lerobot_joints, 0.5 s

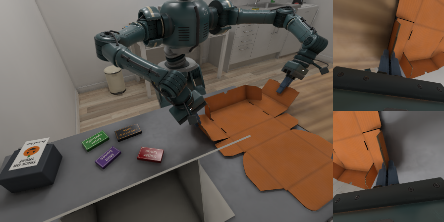R joints 93 49 -103 78 120 -69 21, 537 -234 73, -1 45 -89, 1 -89 -45, 2. L joints 91 48 -100 82 116 -67 26, 534 208 73, 2 -46 -89, 0 -89 46, 2. Torso joints 377. Base. Camera 903 -503 489, -72 30 -63, 42 91 -5
{"right_j1.pos": 93.3, "right_j2.pos": 48.8, "right_j3.pos": -103.2, "right_j4.pos": 77.7, "right_j5.pos": 119.8, "right_j6.pos": -69.2, "right_j7.pos": 20.8, "right_grip.pos": 2, "left_j1.pos": 91.5, "left_j2.pos": 48.4, "left_j3.pos": -100.2, "left_j4.pos": 81.6, "left_j5.pos": 116.4, "left_j6.pos": -66.6, "left_j7.pos": 26.5, "left_grip.pos": 2, "t1.pos": 376.6, "forward.pos": 0.0, "left.pos": 0.0, "turn_left.pos": 0.0}

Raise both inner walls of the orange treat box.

{"right_j1.pos": 104.2, "right_j2.pos": 39.3, "right_j3.pos": -109.3, "right_j4.pos": 84.5, "right_j5.pos": 107.8, "right_j6.pos": -76.3, "right_j7.pos": 40.3, "right_grip.pos": 0, "left_j1.pos": 105.1, "left_j2.pos": 36.2, "left_j3.pos": -110.4, "left_j4.pos": 85.3, "left_j5.pos": 108.8, "left_j6.pos": -74.4, "left_j7.pos": 44.4, "left_grip.pos": 0, "t1.pos": 377.6, "forward.pos": 0.0, "left.pos": 0.2, "turn_left.pos": 0.0}
